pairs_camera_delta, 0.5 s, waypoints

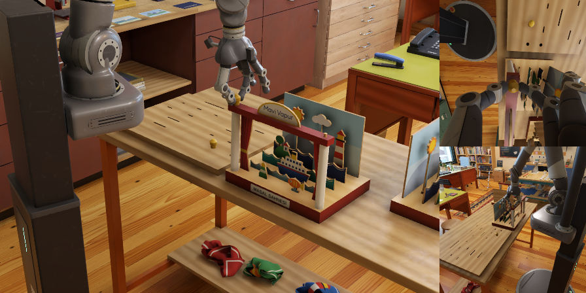R 46 -142 1755, 5 88 48, 68 -38 63, 16, tips 0 -20 174, 30 107 171, 0 20 177, -30 95 176. Base. Camera 917, 0 -90 -44

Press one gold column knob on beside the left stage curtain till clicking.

position x=-1 y=-5 z=-3 rotation rx=-0.2 ry=-0.1 rz=+0.2 grip=-15 thumb thumb_x=+0 thumb_y=+27 thumb_z=-13 index index_x=+0 index_y=+1 index_z=-1 middle middle_x=+0 middle_y=-44 middle_z=-25 ring ring_x=+0 ring_y=+0 ring_z=+0 | base forward=+0 left=+0 turn_left=+0.0
